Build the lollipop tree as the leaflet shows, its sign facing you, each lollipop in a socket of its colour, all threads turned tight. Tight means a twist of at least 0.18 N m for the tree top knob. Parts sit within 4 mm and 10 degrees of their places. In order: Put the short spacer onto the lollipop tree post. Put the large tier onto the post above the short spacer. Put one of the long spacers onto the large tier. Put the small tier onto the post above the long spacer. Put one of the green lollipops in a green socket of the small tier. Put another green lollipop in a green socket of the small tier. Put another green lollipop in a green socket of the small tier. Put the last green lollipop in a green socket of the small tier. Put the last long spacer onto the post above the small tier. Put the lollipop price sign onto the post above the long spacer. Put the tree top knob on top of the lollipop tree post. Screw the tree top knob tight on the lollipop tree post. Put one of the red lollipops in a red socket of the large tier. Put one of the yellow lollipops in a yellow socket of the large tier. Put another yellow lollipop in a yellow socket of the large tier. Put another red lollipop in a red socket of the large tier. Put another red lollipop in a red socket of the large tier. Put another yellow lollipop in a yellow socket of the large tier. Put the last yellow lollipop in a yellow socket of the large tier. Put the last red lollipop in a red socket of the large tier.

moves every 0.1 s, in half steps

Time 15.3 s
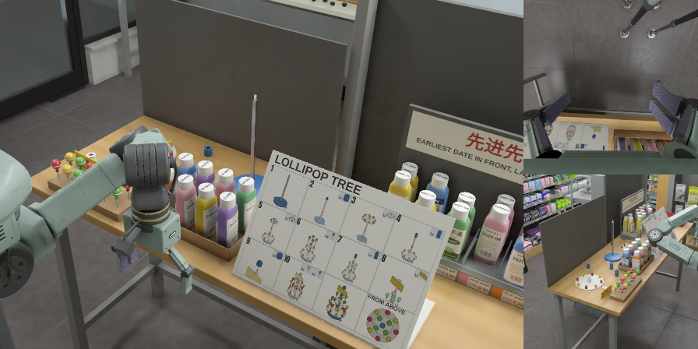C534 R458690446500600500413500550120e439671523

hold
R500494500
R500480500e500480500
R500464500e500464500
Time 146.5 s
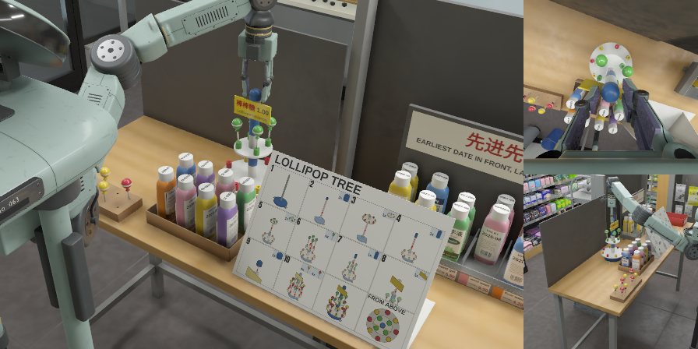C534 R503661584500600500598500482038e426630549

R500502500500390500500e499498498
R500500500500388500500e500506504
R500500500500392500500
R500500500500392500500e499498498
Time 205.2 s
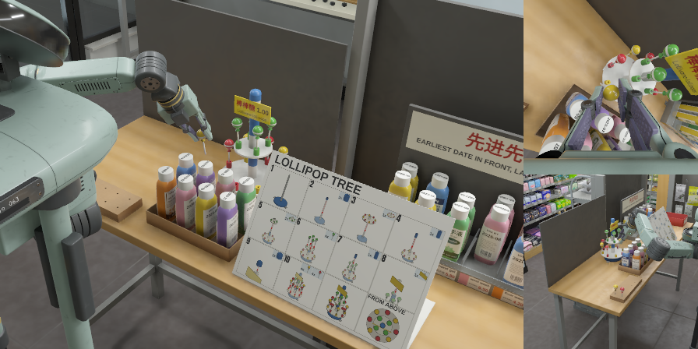C534 R471687573540583539590456501024e356651540

R594518455496504501500
R594524455493502503500e594482551
R593528463490500506500e606512559
R594530471486498508500e615516555
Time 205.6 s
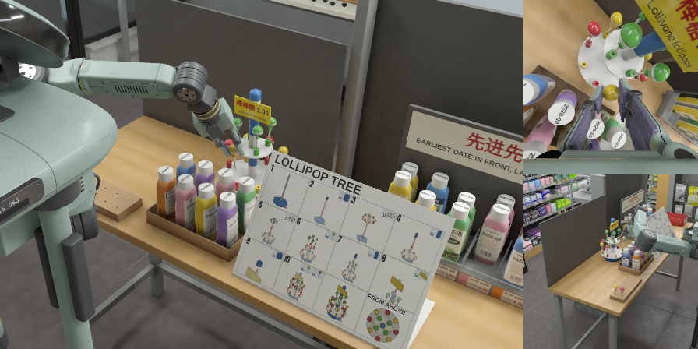C534 R492692564537587532591460503024e377648552

R588532488481496512500e618506541
R577530503480492515500
R549524510485492510500
R525520509491496506500
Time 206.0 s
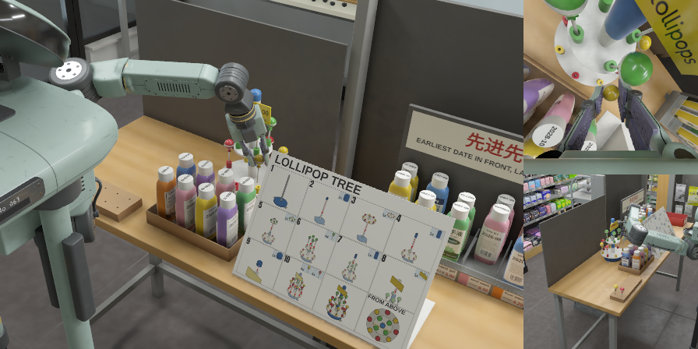C534 R507698564527594522594469513024e399648558

hold
R501502502
hold
hold
R499508498
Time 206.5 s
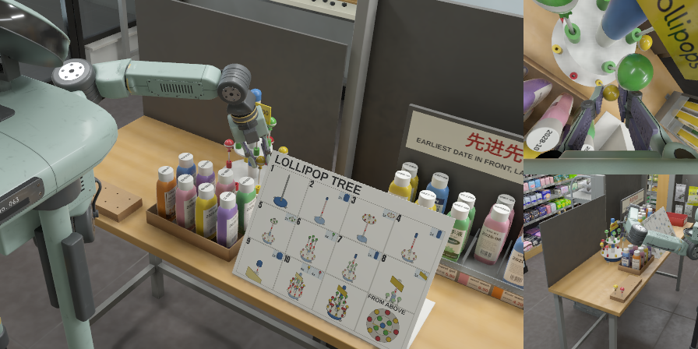C534 R507699564527594522594469513024e400649559

R499516498
R500520500
R500520500
R500520500
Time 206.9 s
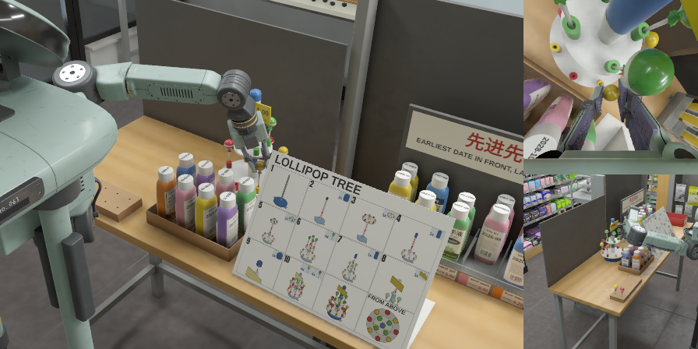C534 R507703564527594522594470513024e400651559

R500518500
R500512500
hold
hold
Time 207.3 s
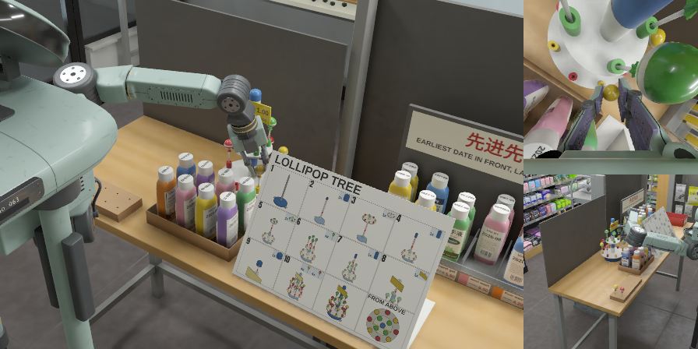C534 R507706564527594522594470513024e400652560

R500500500500498500510
R500500500500498500507
hold
hold
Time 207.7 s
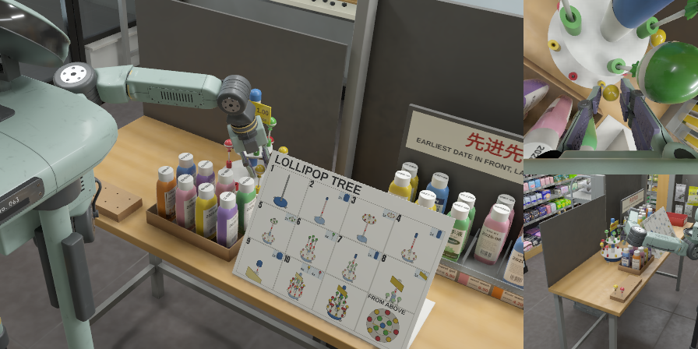C534 R507706564527594522594470514031e400652560

hold
hold
Re504516505
Re504540511
Re508554514
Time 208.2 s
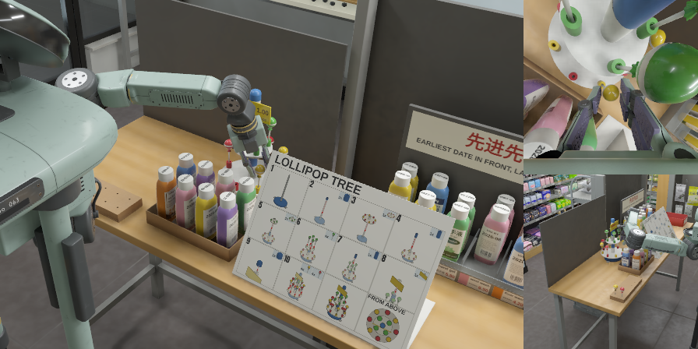C534 R507705564527594522594470514031e401656561

Re508560514
Re513558512
R499494498e512546508
R497478497e510516503
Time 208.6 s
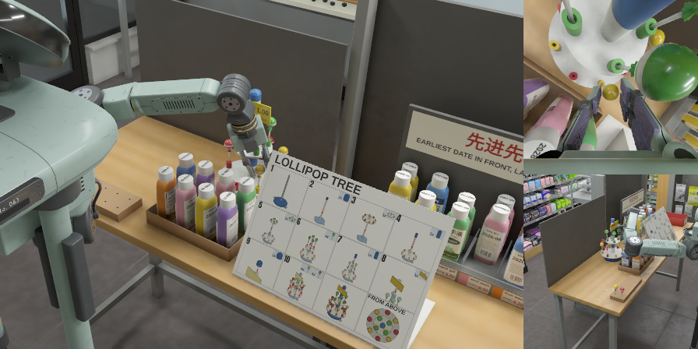C534 R507704564527594522594469514031e403668563

R491462495
R481456490503502501500
R465456488507504501500
R443448486513506499500
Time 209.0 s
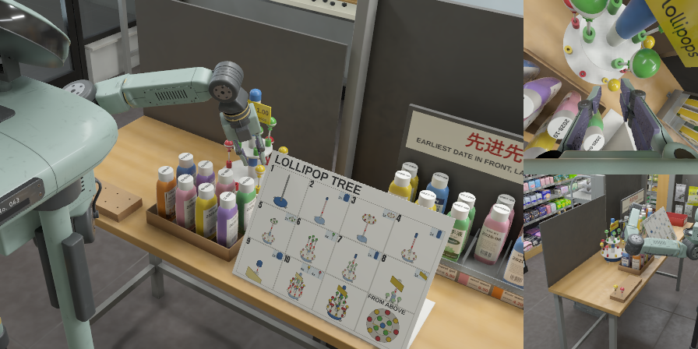C534 R501695562527593525595469510031e400664562

R420444485515506500500
R405450493516506502500
R398464504513508501500
R394480515512508502500e399524470
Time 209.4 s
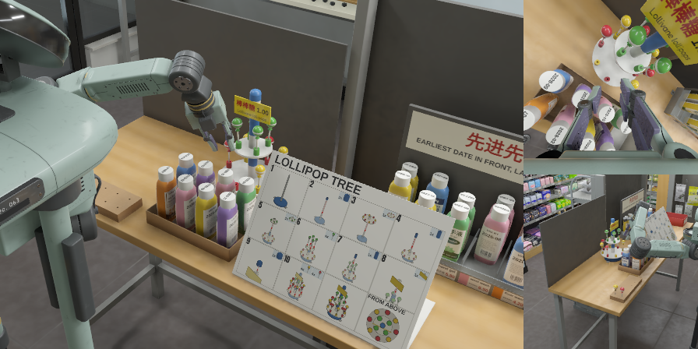C534 R480685561529589534595468501031e381660557

R392494522512506502500
R395504529512506502500
R395512534510506503500
R396516536509506501500
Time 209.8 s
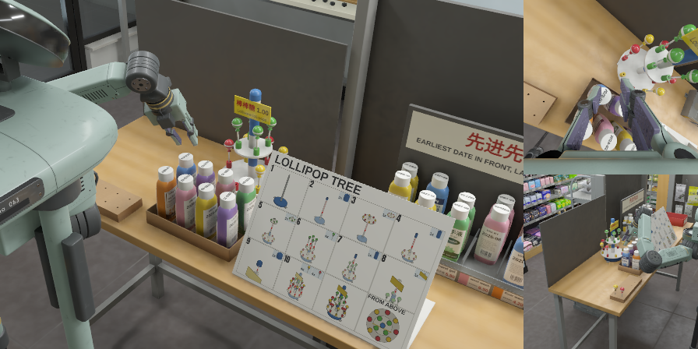C534 R457686568531586540595469494031e359670548

R398520535509506501500
R399522534509508501500
R399524534511508500500
R399524534513508499500
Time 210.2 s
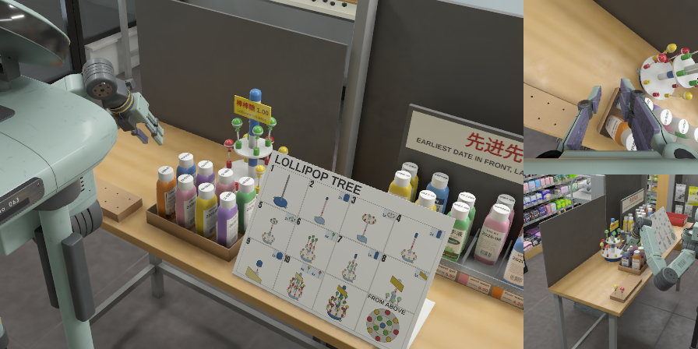C534 R435691575534583545594469486031e341686531

R400526530514510498500
R396526527516512498500e460596402
R399526523518514497500
R396528525521514498500
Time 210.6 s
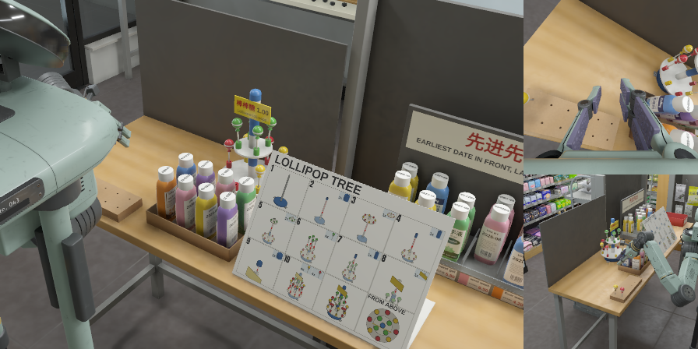C534 R412697581541575552591469473031e332706509

R398526524521514498500
R398526524522514500500
R400526525522512500500
R401526527523510499500
